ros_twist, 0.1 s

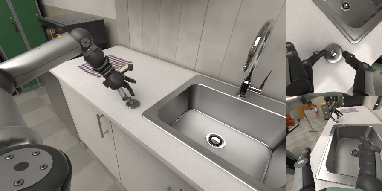R 583 -58 1088, -19 91 -36, 98 18 -4, 126, tips 0 -75 145, 23 74 147, 0 74 147, -23 74 147. L 499 496 953, 39 -42 -82, -70 -71 2, 41, tips 0 31 145, 23 -102 130, 0 -28 147, -23 -102 130. Camera 119 62 1374, 59 56 -58, 69 -73 0

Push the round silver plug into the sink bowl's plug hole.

right_twist: {linear: {x: 0.000, y: 0.000, z: 0.000}, angular: {x: 0.00, y: 0.00, z: 0.00}}
right_gripper: {position: 0.126}
right_thumb: {thumb_x: 0.000, thumb_y: 0.000, thumb_z: 0.000}
right_index: {index_x: 0.000, index_y: 0.000, index_z: 0.000}
right_middle: {middle_x: 0.000, middle_y: 0.000, middle_z: 0.000}
right_ring: {ring_x: 0.000, ring_y: 0.000, ring_z: 0.000}
left_twist: {linear: {x: 0.004, y: -0.003, z: -0.031}, angular: {x: 0.00, y: 0.00, z: 0.00}}
left_gripper: {position: 0.031}
left_thumb: {thumb_x: 0.000, thumb_y: -0.026, thumb_z: -0.010}
left_index: {index_x: 0.000, index_y: 0.013, index_z: 0.008}
left_middle: {middle_x: 0.000, middle_y: 0.044, middle_z: -0.015}
left_ring: {ring_x: 0.000, ring_y: 0.013, ring_z: 0.008}
